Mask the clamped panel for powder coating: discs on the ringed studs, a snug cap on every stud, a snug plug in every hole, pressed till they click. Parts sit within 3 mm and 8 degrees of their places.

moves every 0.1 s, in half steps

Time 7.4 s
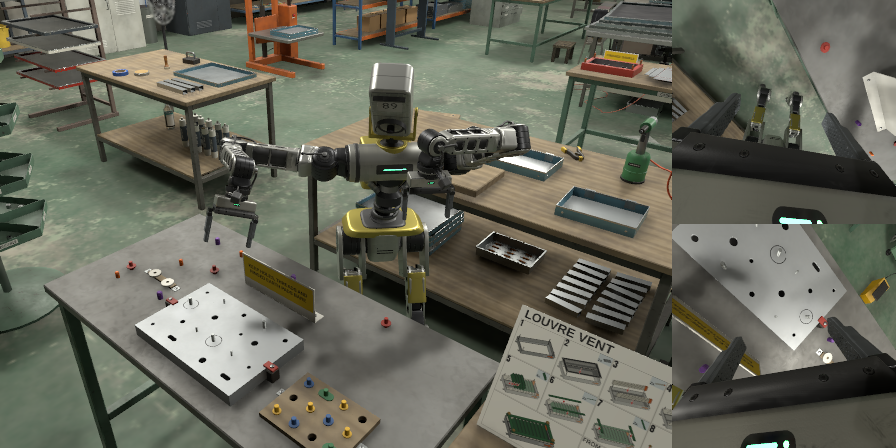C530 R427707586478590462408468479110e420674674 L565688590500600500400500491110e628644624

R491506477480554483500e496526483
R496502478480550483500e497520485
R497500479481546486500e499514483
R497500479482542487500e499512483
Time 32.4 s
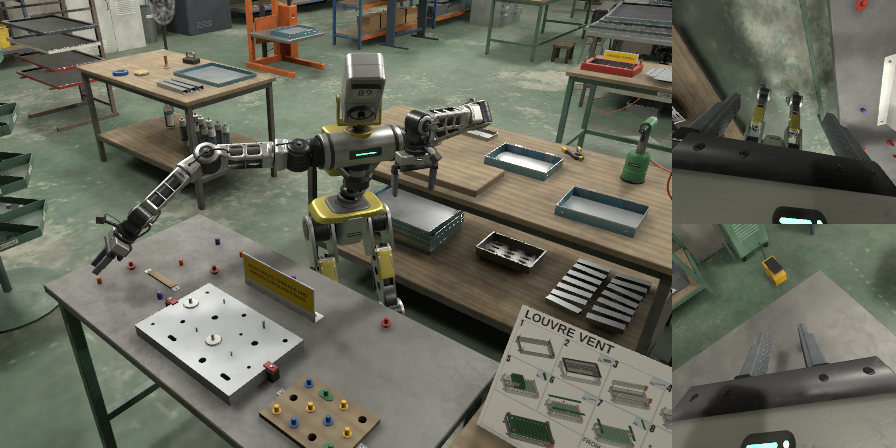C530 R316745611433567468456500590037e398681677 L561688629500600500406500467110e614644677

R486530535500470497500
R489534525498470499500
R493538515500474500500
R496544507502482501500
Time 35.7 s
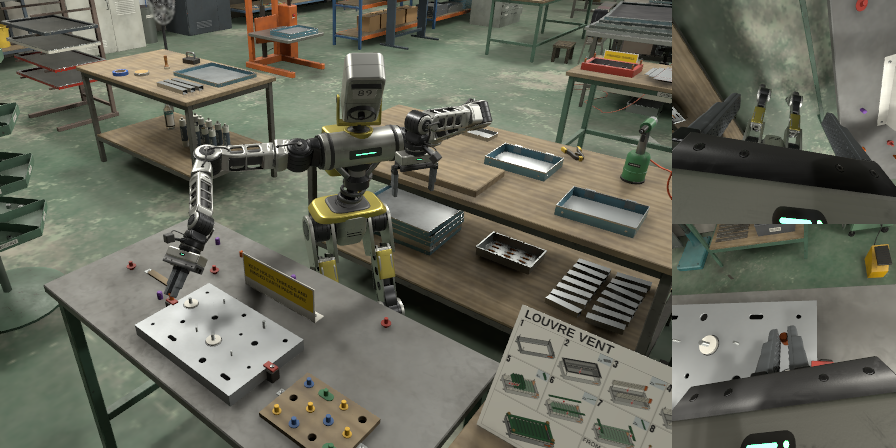C530 R390737564467567434410500544012e399680671 L561688629500600500406500467110e614644677

R590500438500486500500
R589500440498486499500
R588500441498486499500
R589502440499486502500
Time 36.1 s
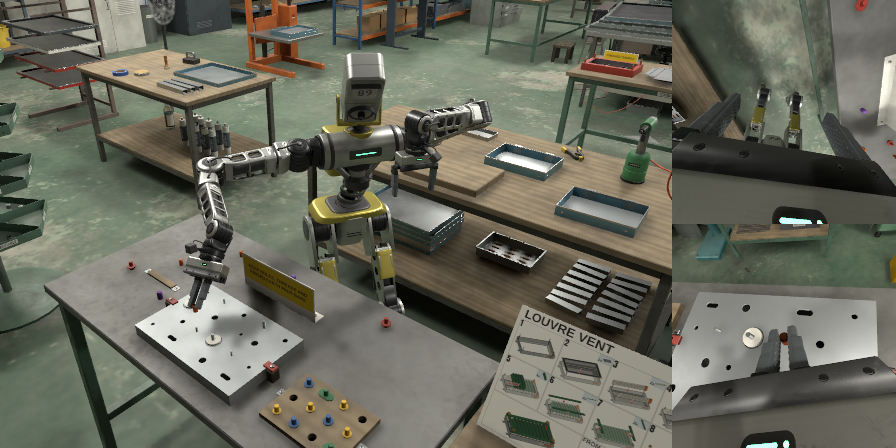C530 R410737551475567430406500535012e404685659 L561688629500600500406500467110e614644677

R588506438499486502500
R589508440500486500500
R584510443500486500500e542516439
R577514448500488500500
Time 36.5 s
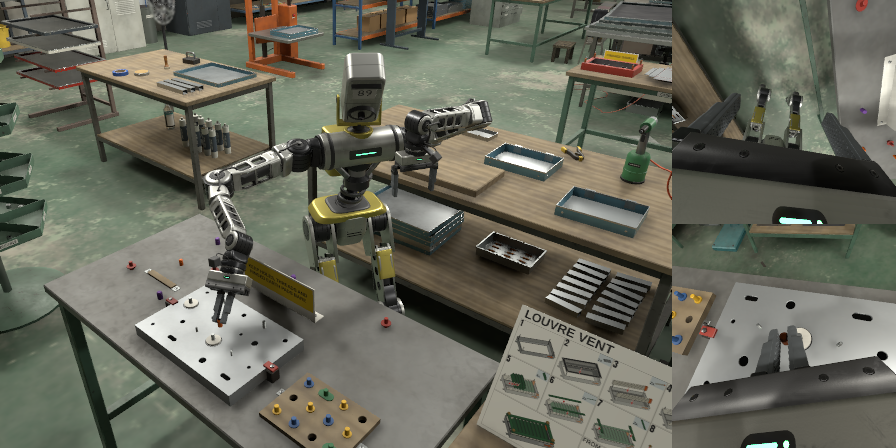C530 R428739538482567428403500525012e412691646 L561688629500600500406500467110e614644677

R562520459498490499500
R546530471500492500500
R526524483500494500500
hold
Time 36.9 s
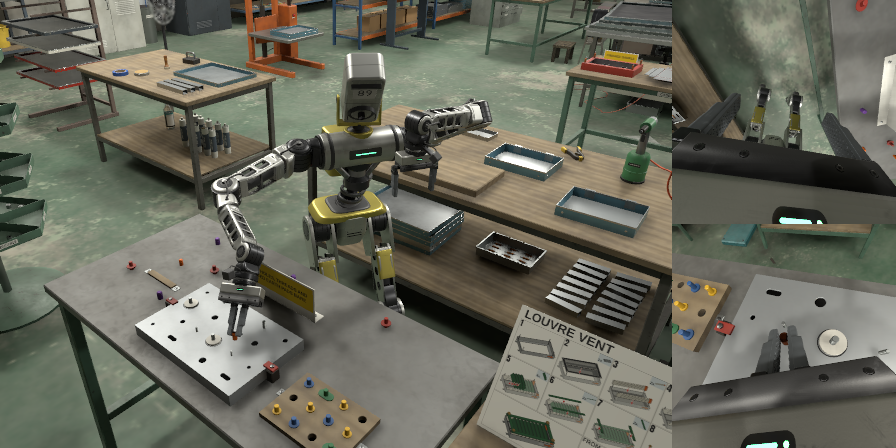C530 R437744532486567427402500520012e419694638 L561688629500600500406500467110e614644677

hold
hold
R495502472
R490504447
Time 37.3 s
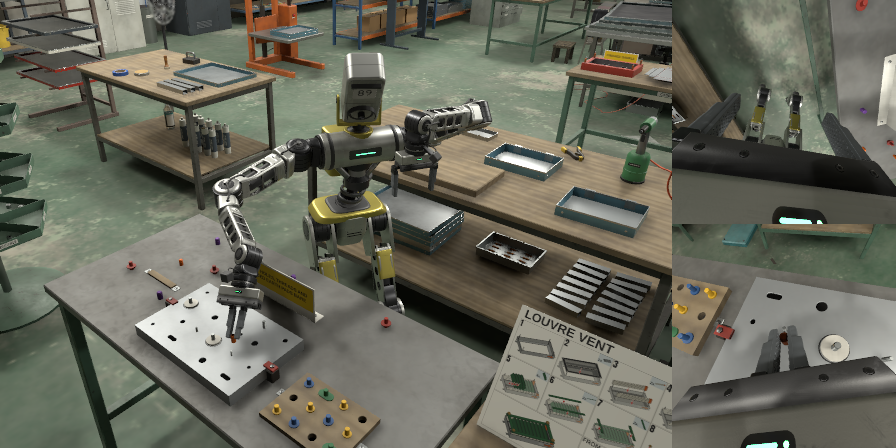C530 R436744528486567427402500519012e421694637 L561688629500600500406500467110e614644677

R494508455
R497508479
R500510494
R500512500
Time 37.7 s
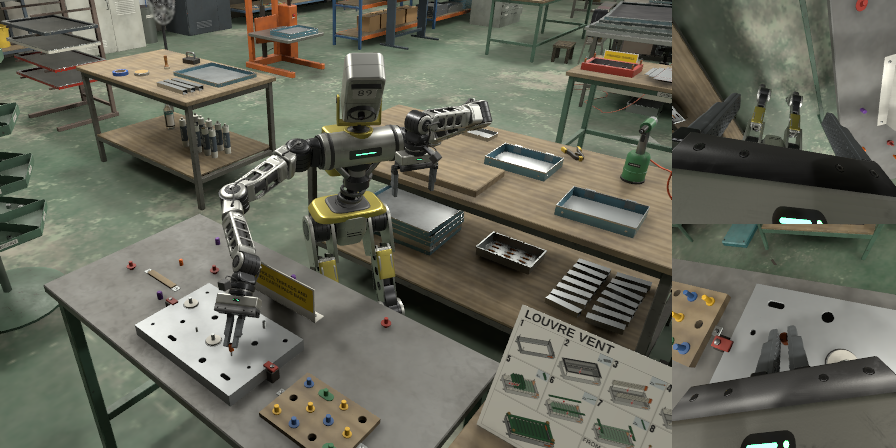C530 R436746524486567427402500519012e426696633 L561688629500600500406500467110e614644677

R500516500
R500516500
R500510500
hold
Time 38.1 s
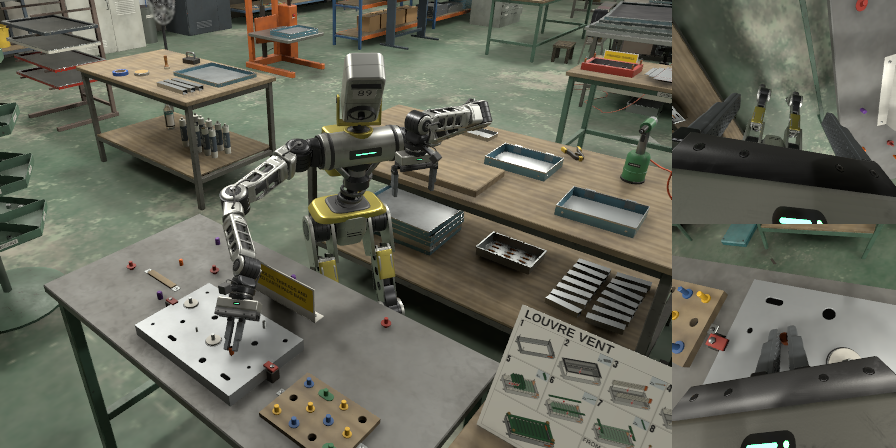C530 R436748524486567427402500520012e426697632 L561688629500600500406500467110e614644677

R500500500
hold
R500502500
R500508500
R500518500
R500532500
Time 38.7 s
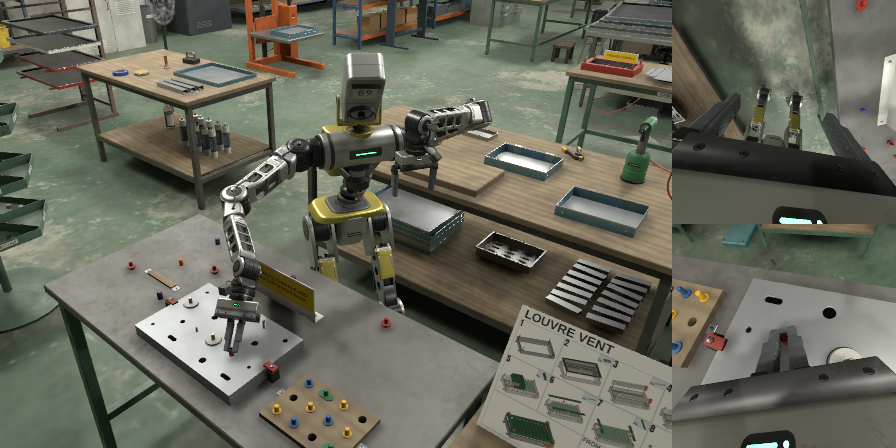C530 R436749524486566426402501520012e427698632 L561688629500600500406500467110e614644677

R500548500
R500552500
hold
hold
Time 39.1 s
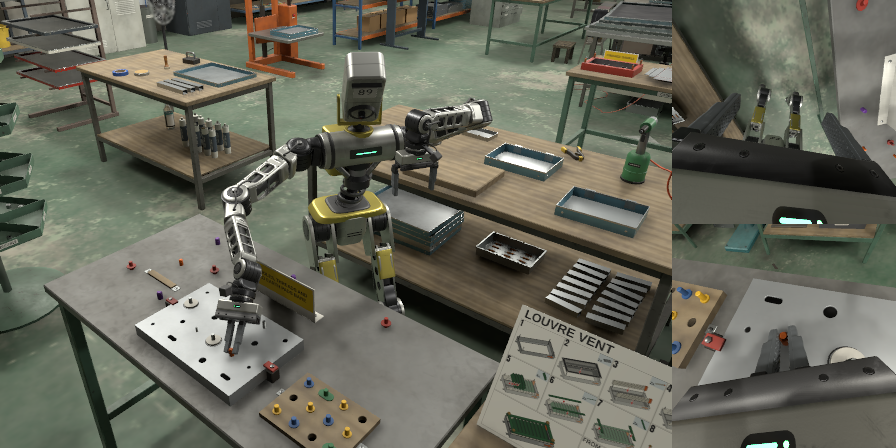C530 R436751524486564425402501520012e427699632 L561688630500600499406500467110e614644677

hold
R500522500
R500504500510500501513
R500500500
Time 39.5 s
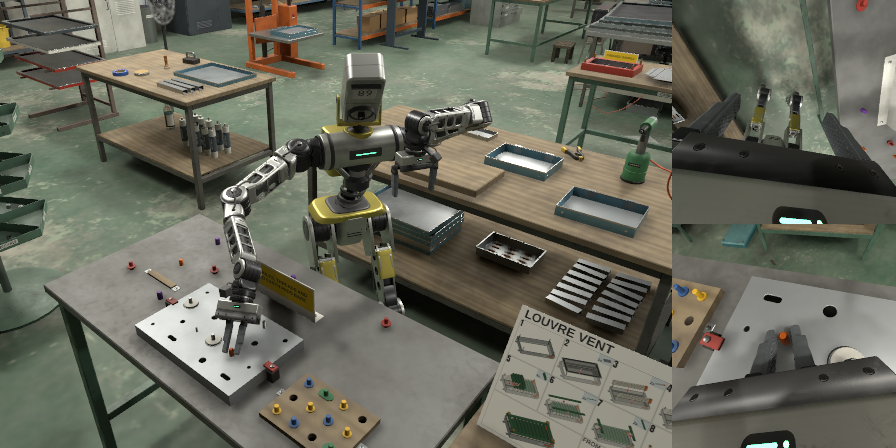C530 R435751524485566426402500520020e427698632 L561688629500600500406500467110e614644677

hold
hold
R500494500
R500476500
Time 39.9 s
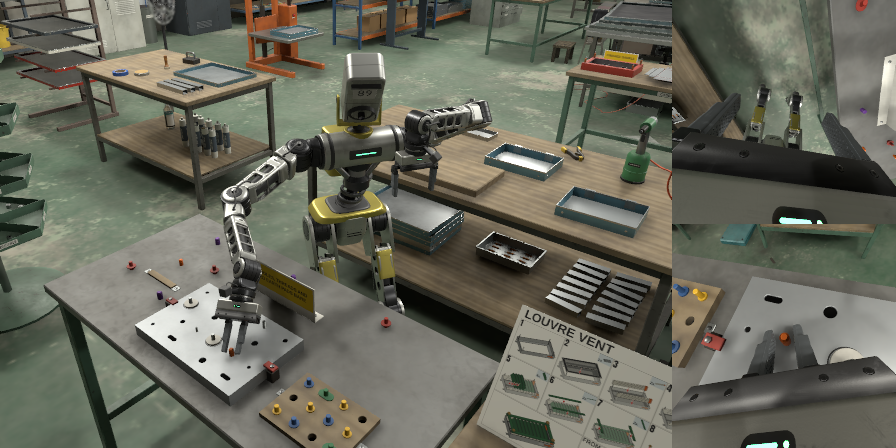C530 R436750523485567427402500520025e427698632 L561688629500600500406500467110e614644677

R502454504500500500515
R507442522504498498500
R515442544510496498500
R523444568513496498500
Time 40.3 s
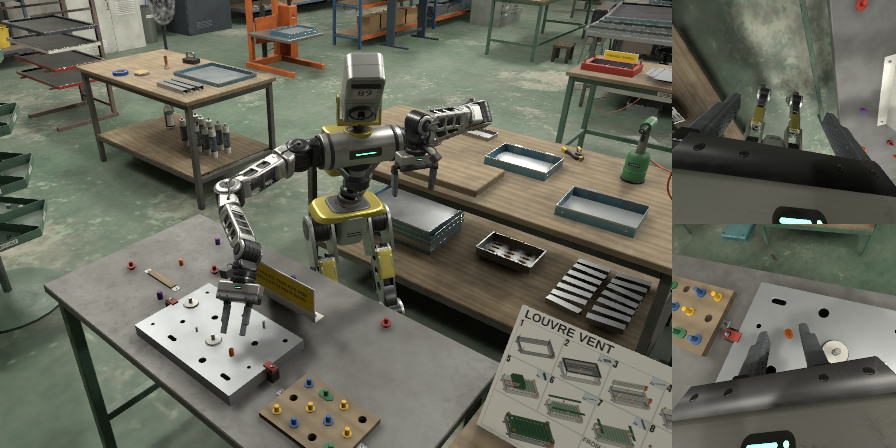C530 R438738530487570430402500518040e422693635 L561688629500600500406500467110e614644677

R532452586514496496500
R534458595515496497500
R536464599515496497500
R536470599515496497500
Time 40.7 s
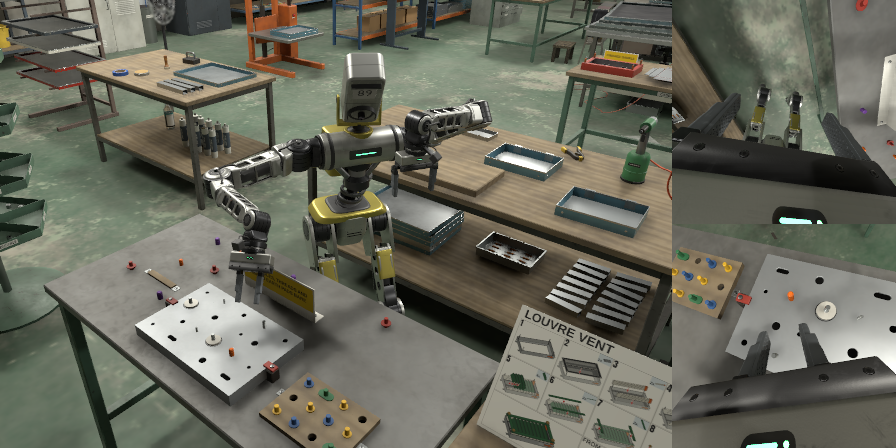C530 R445728551491577438401500515040e412688645 L561688629500600500406500467110e614644677

R537474601515496497500
R537476604515494497500
R537480604515494497500
R537486604517496499500
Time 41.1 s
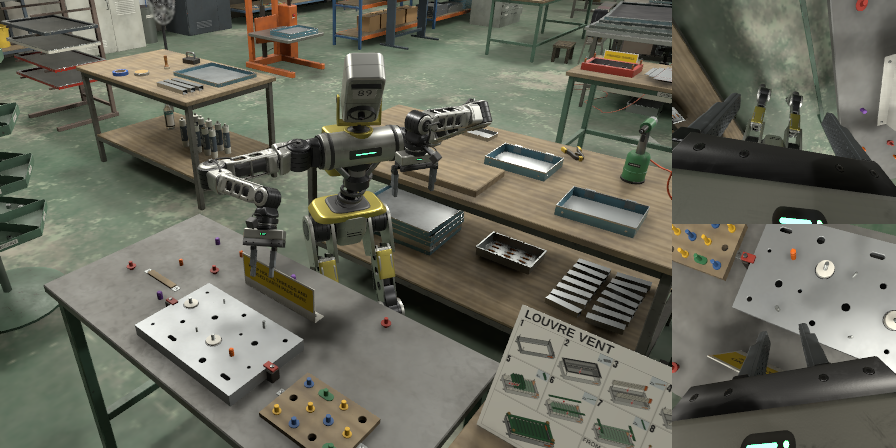C530 R453723573494584446401500511040e407685653 L561688629500600500406500467110e614644677

R539492605517496499500
R540500606515496497500
R538508606517496499500
R536522605517496499500
